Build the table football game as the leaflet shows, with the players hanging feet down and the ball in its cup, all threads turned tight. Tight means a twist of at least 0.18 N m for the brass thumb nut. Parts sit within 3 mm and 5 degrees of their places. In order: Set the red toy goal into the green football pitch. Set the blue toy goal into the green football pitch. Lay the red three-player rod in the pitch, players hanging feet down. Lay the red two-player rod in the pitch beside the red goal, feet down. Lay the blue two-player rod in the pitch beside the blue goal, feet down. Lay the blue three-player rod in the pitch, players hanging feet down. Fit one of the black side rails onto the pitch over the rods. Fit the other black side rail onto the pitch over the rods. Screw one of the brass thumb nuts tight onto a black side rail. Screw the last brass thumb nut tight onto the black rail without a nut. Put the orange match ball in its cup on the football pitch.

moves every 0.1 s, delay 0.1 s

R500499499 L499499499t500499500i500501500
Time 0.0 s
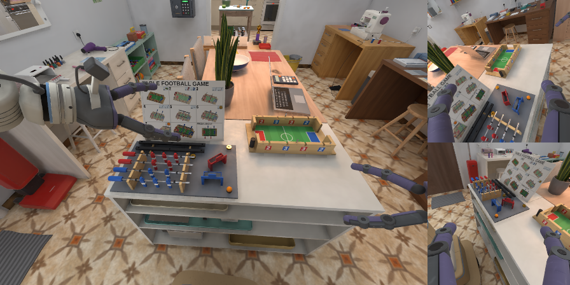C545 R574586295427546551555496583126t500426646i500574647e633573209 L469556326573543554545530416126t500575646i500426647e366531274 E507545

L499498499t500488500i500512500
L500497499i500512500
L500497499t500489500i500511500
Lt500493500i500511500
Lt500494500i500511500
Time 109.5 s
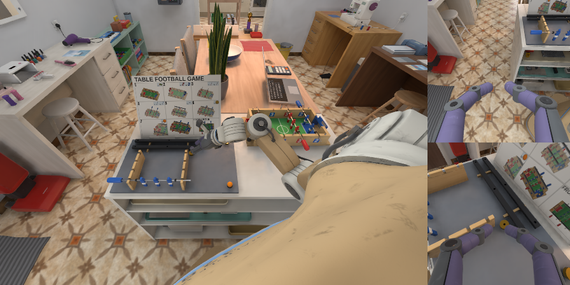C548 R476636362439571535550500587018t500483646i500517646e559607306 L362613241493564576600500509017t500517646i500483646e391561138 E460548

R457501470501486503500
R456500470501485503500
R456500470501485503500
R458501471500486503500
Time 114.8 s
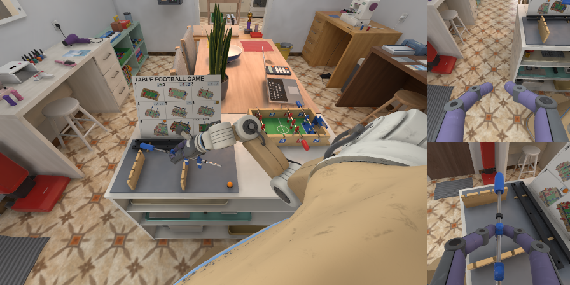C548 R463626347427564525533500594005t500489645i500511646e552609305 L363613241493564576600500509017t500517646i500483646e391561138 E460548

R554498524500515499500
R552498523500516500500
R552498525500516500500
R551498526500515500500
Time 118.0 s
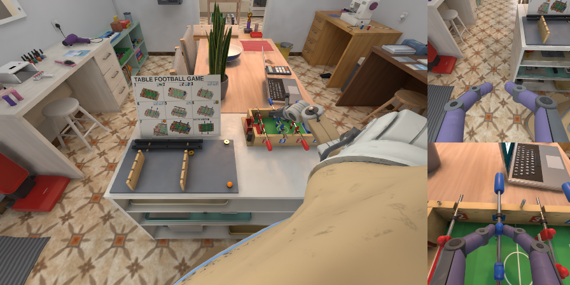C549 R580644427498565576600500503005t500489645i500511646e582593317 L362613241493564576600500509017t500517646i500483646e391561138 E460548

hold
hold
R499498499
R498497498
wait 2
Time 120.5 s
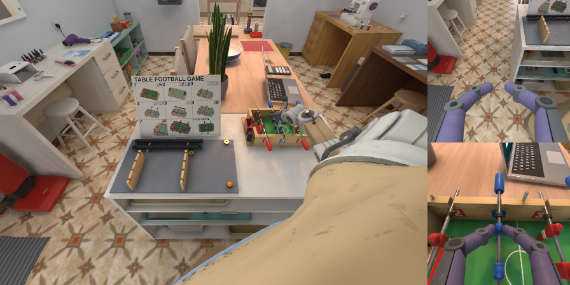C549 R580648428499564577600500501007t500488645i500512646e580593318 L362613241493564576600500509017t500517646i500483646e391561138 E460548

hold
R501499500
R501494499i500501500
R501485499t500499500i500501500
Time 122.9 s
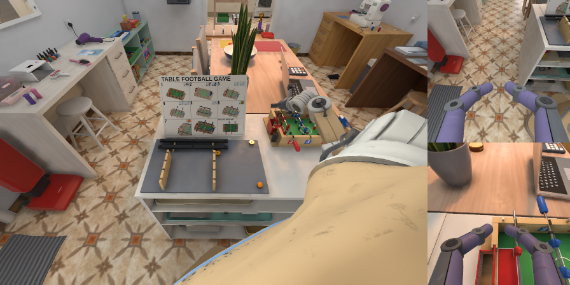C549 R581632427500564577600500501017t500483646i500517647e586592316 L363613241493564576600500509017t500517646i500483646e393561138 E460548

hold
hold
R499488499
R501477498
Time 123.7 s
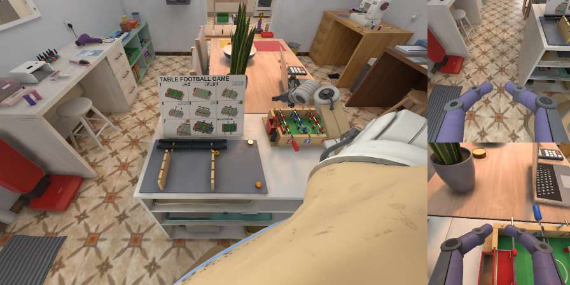C549 R578620426497564577600500504018t500482646i500517647e585590317 L362613241493564576600500509017t500517646i500483646e390561138 E460548

R458502482496482500500e497501502
R456509481496481500500
R456512480496481500500
R455513480497480499500
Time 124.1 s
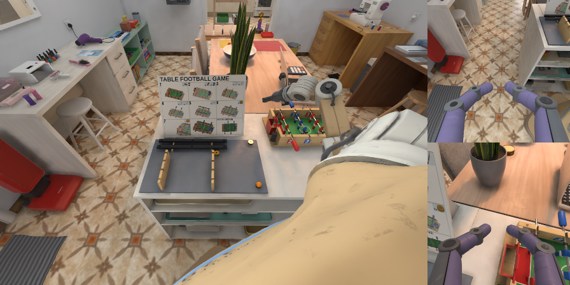C549 R561619420480568571596500527023t500480646i500519647e583591318 L362613241493564576600500509017t500517646i500483646e391561138 E460548

R456512481497481499500
R456512481497481499500
R457512481497481499500
R456513481497480498500
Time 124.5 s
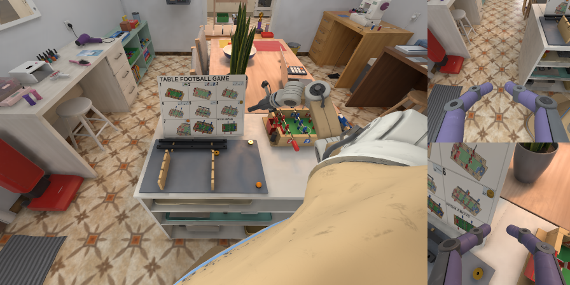C549 R542625411464571560585499552023t500480646i500520647e580592319 L362613241493564576600500509017t500517646i500483646e391561138 E460548

R456513481497480498500
R457512481497481498500
R457511481497482498500
R457511481498482498500
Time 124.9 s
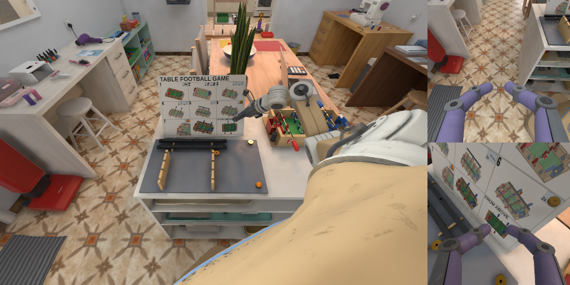C549 R523631403451575545567499574023t500480646i500520647e574592323 L362613241493564576600500509017t500517646i500483646e391561138 E460548

R457512482498481498500
R457512482498481498500
R456511482498481497500
R456511481499482497500
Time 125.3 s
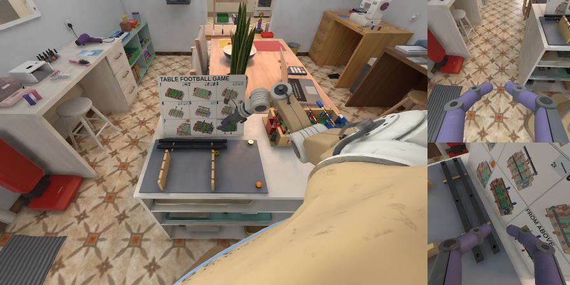C549 R504637395444578528545500589023t500480646i500520647e565591327 L362613241493564576600500509017t500517646i500483646e391561138 E460548

R456512481499481497500
R456512481499481497500
R458511483499483497500
R463511484500485497500
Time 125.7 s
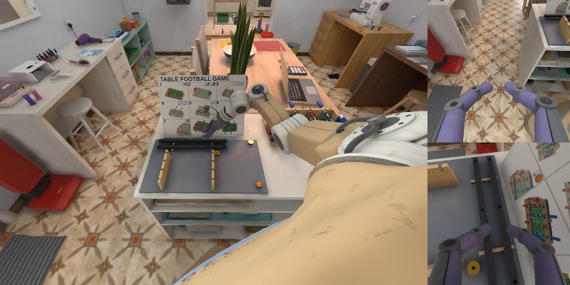C549 R485643387442581511519500598023t500480646i500520647e551587333 L362613241493564576600500510017t500517646i500483646e391561138 E460548

R473510488500488498500
R484508492500492499500
R493504495
hold
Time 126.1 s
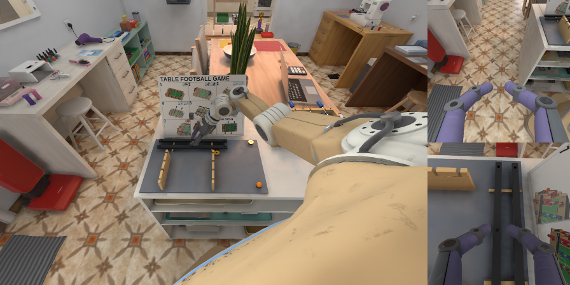C549 R473648382444583500501500600023t500480646i500520647e540581336 L363613241493564576600500509017t500517646i500483646e391561138 E460548

L502498499
hold
hold
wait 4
R502505499
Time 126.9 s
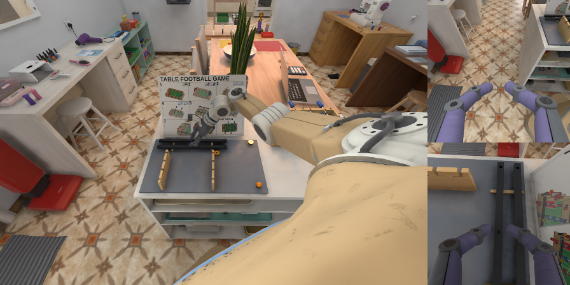C549 R472648381444583500500500600023t500480646i500520647e539581336 L363613241493564576600500509017t500517646i500483646e391561138 E460548

R502512499
R502515499
R502515499
R502514500
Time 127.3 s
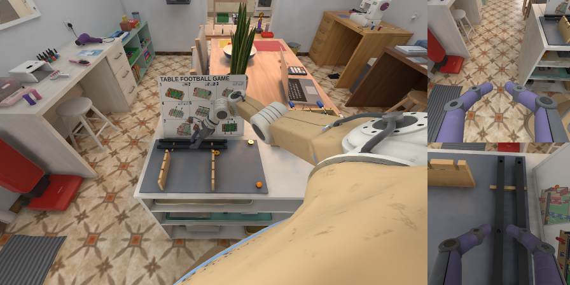C549 R472653381444583500500500600023t500480646i500520647e537580336 L363613241493564576600500509017t500517646i500483646e391561138 E460548

R501512499
R501506498
hold
R502500498
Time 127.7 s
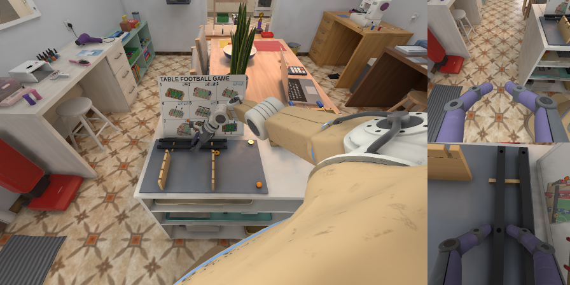C549 R472658381444583500500500600023t500480646i500519647e534577337 L363613241493564576600500509017t500517646i500483646e391561138 E460548

Rt500505500i500495500
hold
Rt500505500
Rt500505500i500495500
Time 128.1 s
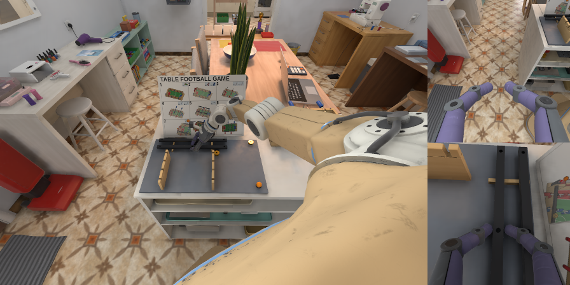C549 R472658382444583501500499600016t500483646i500516646e534577337 L363613241493564576600500509017t500517646i500483646e391561138 E460548

Rt500505498i500493497
Rt500515493i500478489
Rt500524487i500465479
Rt500526485i500463476
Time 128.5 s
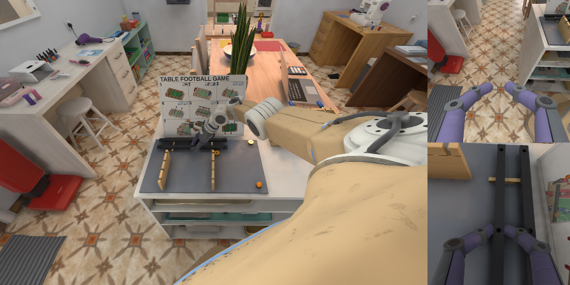C549 R472659381444583500500500600011t500486646i500513646e534577337 L363613241493564576600500509017t500517646i500483646e391561138 E460548

Ri500463477
Rt500525486
hold
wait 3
R502497498
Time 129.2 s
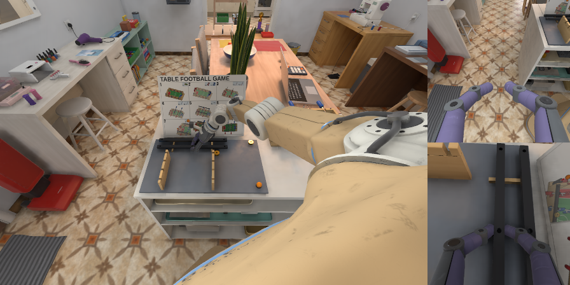C549 R472659381444583500500500600009t500487645i500513646e534577337 L363613241493564576600500509017t500517646i500483646e391561138 E460548

hold
hold
hold
R501489499e504498502
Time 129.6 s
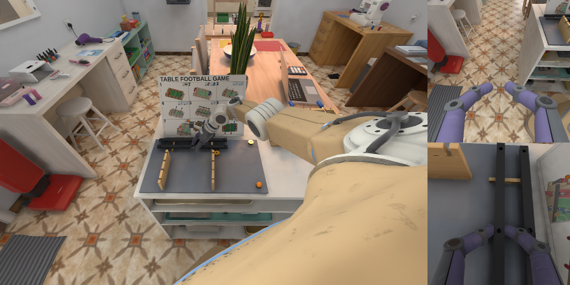C549 R473658381444583500500500600009t500487645i500513646e534578336 L363613241493564576600500509017t500517646i500483646e391561138 E460548

R501480496e514504501
R501471490e523511498
R502463486e523513496
R502456486e517505499
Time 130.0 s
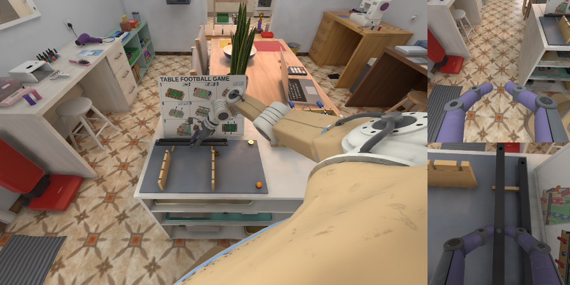C549 R472650379444583500500500600009t500487645i500513646e540581336 L363613241493564576600500509017t500517646i500483646e391561138 E460548

R501453486e513496504
R500455486e511489508
R500458487e510485510
R501466490e507484510
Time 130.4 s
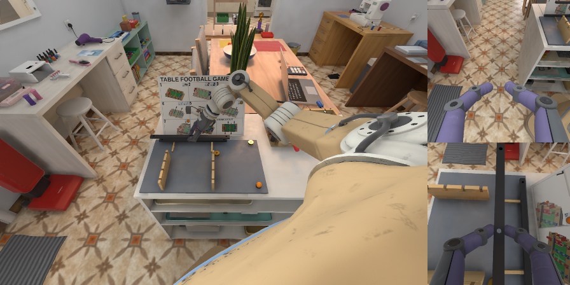C549 R473632374444583501501499600009t500487645i500513646e548581337 L363613241493564576600500509017t500517646i500483646e391561138 E460548

R501475492e505486509
R500486495e502490506
hold
hold
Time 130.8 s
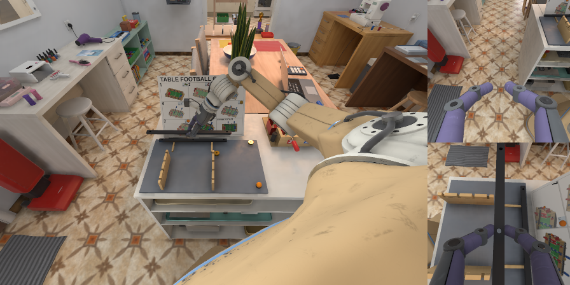C549 R473624371444583501501500600009t500487645i500513646e551576340 L363613241493564576600500509017t500517646i500483646e391561138 E460548

R501498500500499500500
R501498499
hold
B497498503
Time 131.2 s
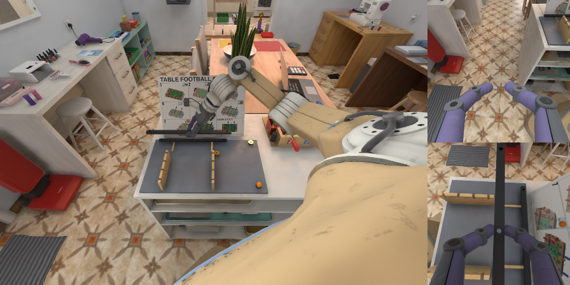C549 R473624371444583500500500600009t500487645i500513646e551576340 L363613241493564576600500509017t500517646i500483646e391561138 E460548

B491494508
B485489514
B478484520
B472479525
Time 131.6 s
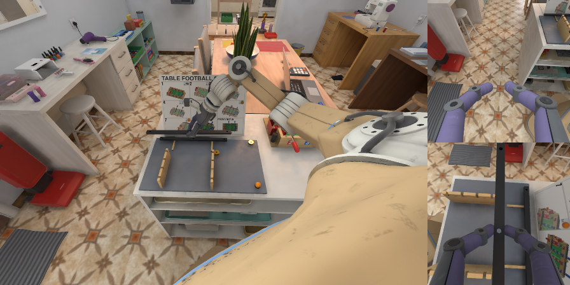C549 R473623371444583500500500600009t500487645i500513646e552576339 L363613241493564576600500509017t500517646i500483646e390561139 E460548

B466475530
B461471535
B457468539
L502498499 B454465543
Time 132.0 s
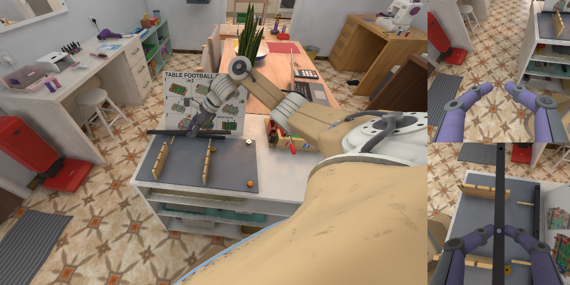C549 R473623371444583500500500600009t500487645i500513646e551576340 L363613241493564576600500509017t500517646i500483646e388561140 E460548

B450462546
B447459548
B444457552
B444456553
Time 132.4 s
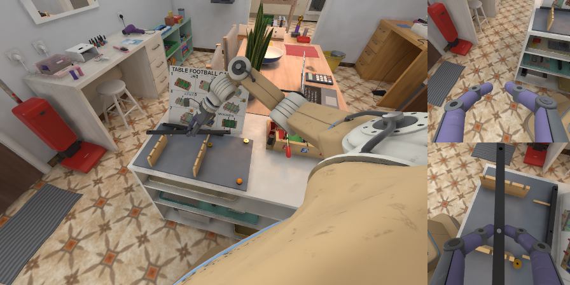C549 R473623371444583500500500600009t500487645i500513646e551576340 L363613241493564576600500509017t500517646i500483646e387561141 E460548

B443456552
B441455553
B443456552
R501499500 B445457552
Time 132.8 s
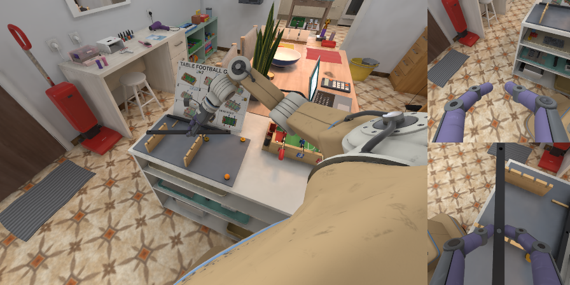C548 R473623371444583500500500600009t500487645i500513646e550576340 L363613241493564576600500509017t500517646i500483646e386561141 E460548

B447458550
B449461547
B451463544
B455466541
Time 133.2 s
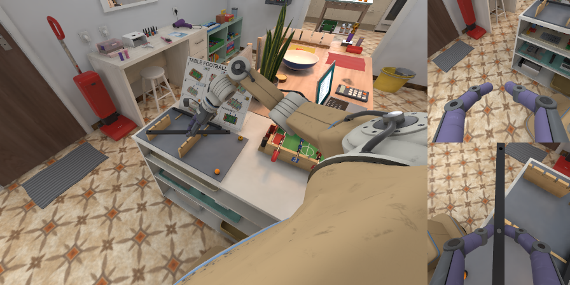C549 R472624371444583500500500600009t500487645i500513646e550576340 L363613241493564576600500509017t500517646i500483646e386561141 E460548

B461470536
B465474532
B471479526
Rt500524487i500462476 B477483521
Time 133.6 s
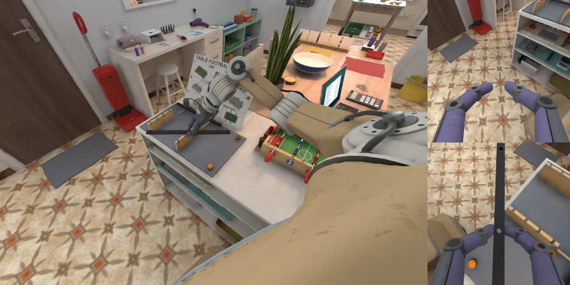C549 R472624371444583500500500600009t500487645i500513646e549576340 L362613241493564576600500509017t500517646i500483646e388561140 E460548

B483487515
B489492509
B495497504
hold
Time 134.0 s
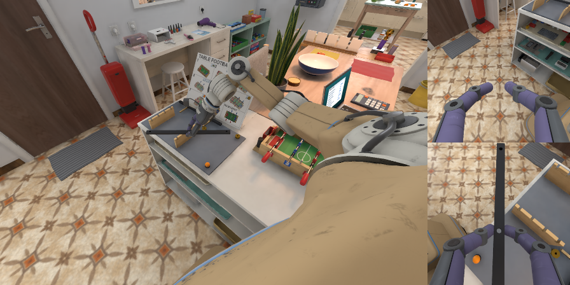C549 R472624371444583500500500600009t500487645i500513646e550576340 L362613241493564576600500510017t500517646i500483646e390561138 E460548

hold
hold
hold
hold
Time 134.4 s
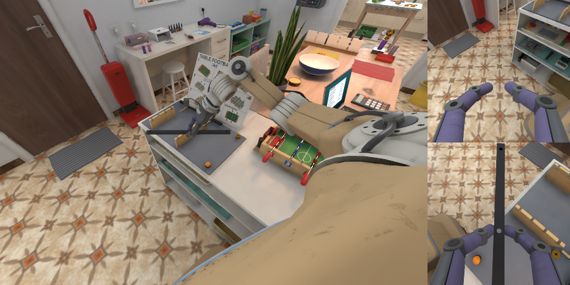C549 R473624371444583500500500600009t500487645i500513646e551576340 L363613241493564576600500509017t500517646i500483646e391561138 E460548

R501503499e498503501 L501502499e500510502
R501510499e498510501 L501509499e502523503
R501517499e498518501 L501517499e503533504
R501522500e499522500 L501523499e503536504
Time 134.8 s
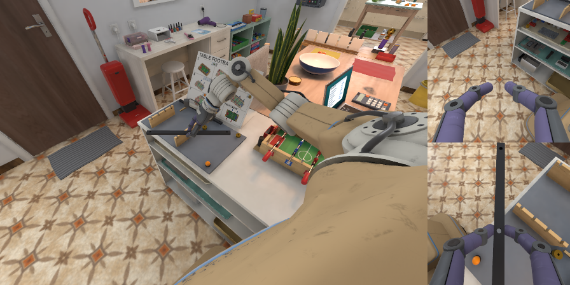C549 R473624371444583500500500600009t500487645i500513646e551575340 L363613241493564576600500509017t500517646i500483646e392563138 E460548

R501526499e499524500 L501526499e503536505
R501525499e499523500 L502524499e502534505
R501520499e499521501 L502520499e501529504
R501518500e499520501 L501518499e500526503
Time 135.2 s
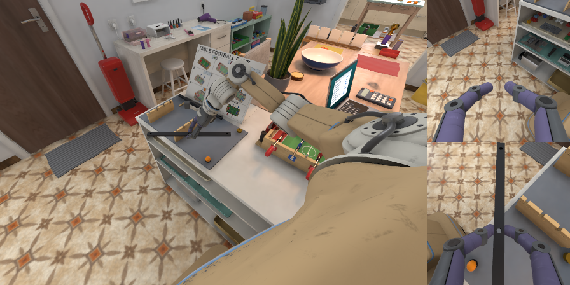C549 R473626370444583500500500600009t500487645i500513646e552576339 L363615240493564576600500509017t500517646i500483646e395569139 E460548

R501519500e499521501 L501519500e500526504
R501518499e499520501 L501518500e500526504
R501519499e499520501 L501519499e500526504
R501517499e499519502 L501517499e500525504
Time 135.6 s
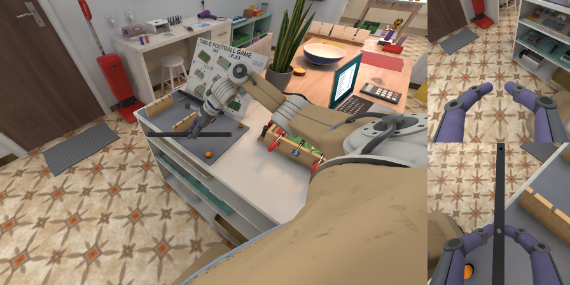C549 R474626370444583500500500600009t500487645i500513646e553576339 L364615240493564576600500509017t500517646i500483646e396572139 E460548

R501514500e499518503 L501514499e499524504
R501507500e498513503 L501507500e498519504
Le499510503
hold
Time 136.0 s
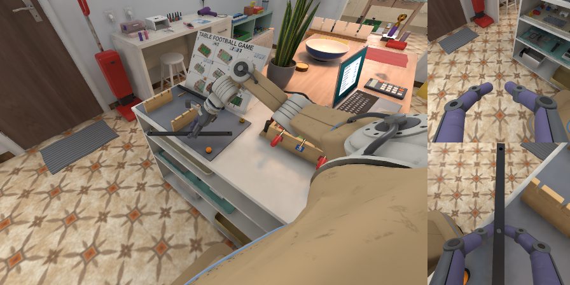C549 R474623369444583500500500600009t500487645i500513646e553576339 L364613239493564576600500509017t500517646i500483646e397574139 E460548

hold
hold
hold
R501489499e501492505 L501499499
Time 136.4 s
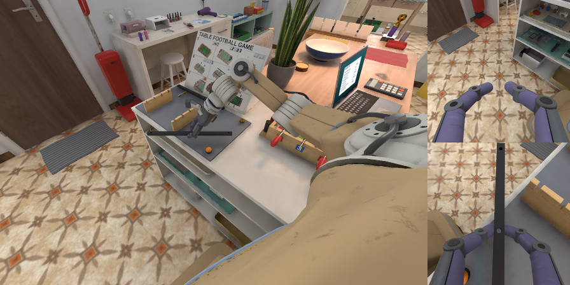C549 R474624369444583500500500600009t500487645i500513646e553576339 L364613239493564576600500509017t500517646i500483646e397575140 E460548

R504479500e507484508
R518476502500502500500e521479508
R534479503500505500500e537478504
R547484504500506500500e549477499
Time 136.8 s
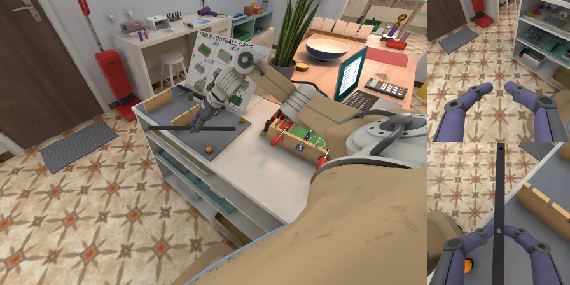C549 R479616370444583502502499600009t500487645i500513646e558571341 L364613239493564576600500509017t500517646i500483646e397575140 E460548

R553488505499507500500e554474494
R554492505499507500500e552475489
R555493505500507500500e550476484
R555494505500507501500
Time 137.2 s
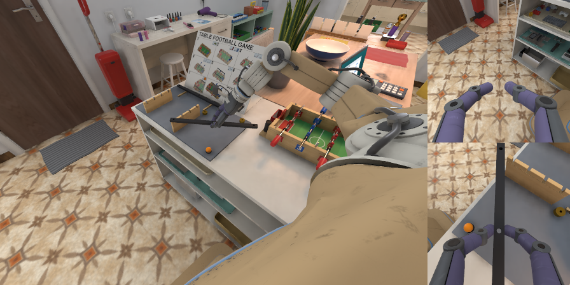C549 R500612372445583507512500599009t500487645i500513646e580560339 L364613239493564576600500509017t500517646i500483646e397575140 E460548

R555494505500507501500
R555494505499507500500
R555494505500507500500
R553494505500507500500
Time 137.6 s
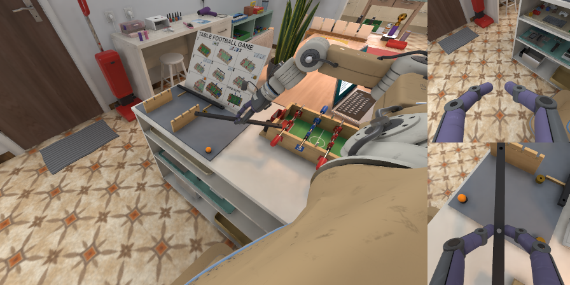C549 R523609375445583513523500597009t500487645i500513646e599547330 L364613239493564576600500509017t500517646i500483646e396575140 E460548

R554493505500507500500
R554493505500507500500
R555494505500507500500
R554494505500508500500
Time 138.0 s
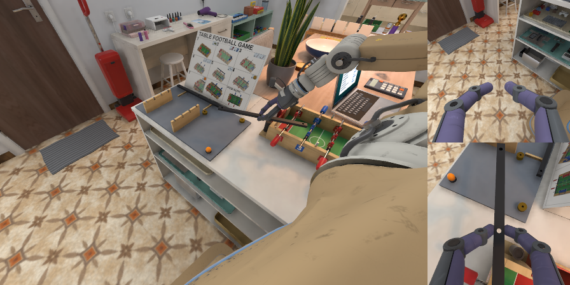C549 R546607378447583518533500595009t500487645i500513646e607528320 L364613239493564576600500509017t500517646i500483646e396575140 E460548

R554494505500508500500
R553494505501507500500
R553494505501507500500
R554494505500507499500
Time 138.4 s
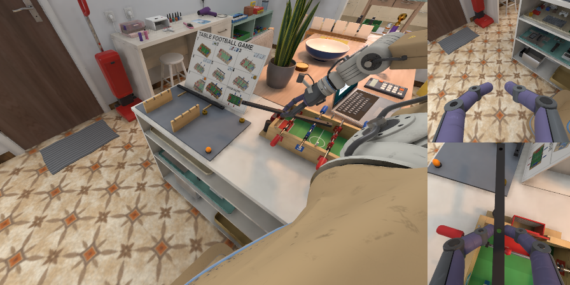C549 R569605380449583524543500590009t500487645i500513646e610521312 L364613239493564576600500509017t500517646i500483646e396575140 E460548

R554494505500508499500
R554493505500508500500
R553494505500507500500
R553494505500507499500
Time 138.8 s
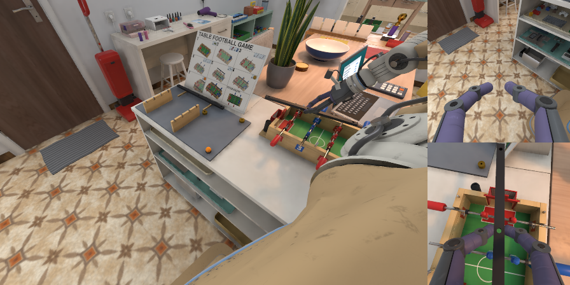C549 R591603383452583529552500585009t500487645i500513646e611520309 L364613239493564576600500509017t500517646i500483646e396575140 E460548

R553495505500507499500
R548496505500507500500
R542499504500506500500
R533504503500505499500
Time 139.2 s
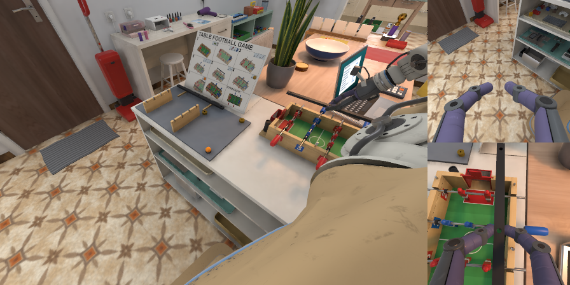C549 R613602386455583534560500580009t500487645i500513646e611524311 L364613239493564576600500509017t500517646i500483646e396575140 E460548

R525509502501504499500
R514514501
R505516500
R500511499
